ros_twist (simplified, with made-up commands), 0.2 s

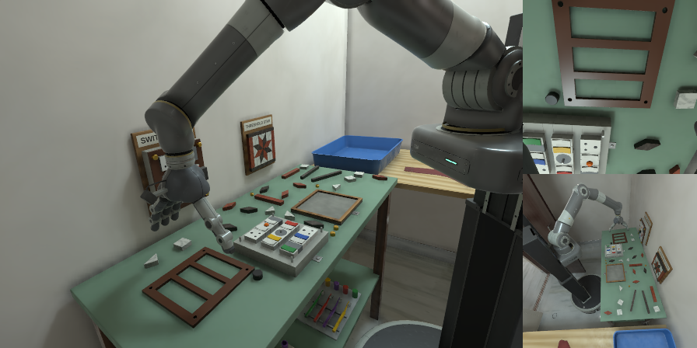R 717 46 957, 1 -2 -100, 81 -59 2, 152, tips 0 -112 163, 30 110 164, 0 111 164, -30 111 164. Base. Camera 532 602 1291, 2 -94 -33, -100 0 -8

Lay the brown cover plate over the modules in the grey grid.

twist: {linear: {x: 0.006, y: -0.001, z: -0.108}, angular: {x: -0.01, y: -0.01, z: -0.05}}
gripper: {position: 0.152}
thumb: {thumb_x: 0.000, thumb_y: 0.000, thumb_z: 0.000}
index: {index_x: 0.000, index_y: 0.000, index_z: 0.000}
middle: {middle_x: 0.000, middle_y: 0.000, middle_z: 0.000}
ring: {ring_x: 0.000, ring_y: 0.000, ring_z: 0.000}
cmd_vel: {linear: {x: 0.000, y: 0.000}, angular: {z: 0.00}}
